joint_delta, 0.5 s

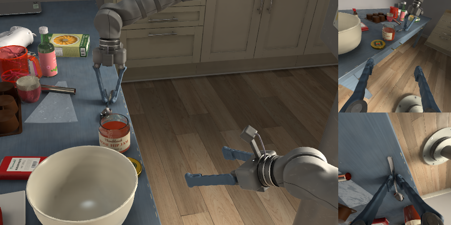R joints 76 22 -104 37 -88 76 -100, 690 -240 16, 1 26 -97, -100 5 0, 8. L joints -14 50 -24 131 -153 35 -9, 410 142 74, 62 -61 -50, -70 -71 0, 124. Camera 550 833 694, -4 -83 -56, -100 2 5

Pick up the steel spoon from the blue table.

R500500500500500499500492
